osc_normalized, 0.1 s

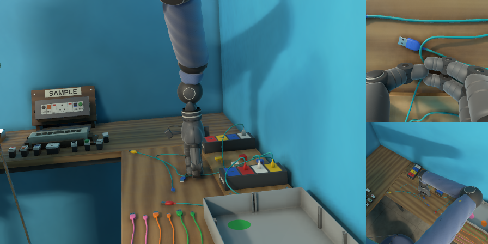R 714 -82 4, 0 -1 -100, 19 98 -1, 0, tips 0 -9 160, 15 5 160, -15 5 161. Base. Camera 340 -1481 537, 23 94 -24, 97 -25 -6

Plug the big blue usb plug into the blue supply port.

[0.001, -0.009, 0.037, 0.000, 0.000, 0.000, 1.00, 0.000, 0.000, 0.000, 0.000, 0.000, 0.000, 0.000, 0.000, 0.000, 0.000, 0.000, 0.000]
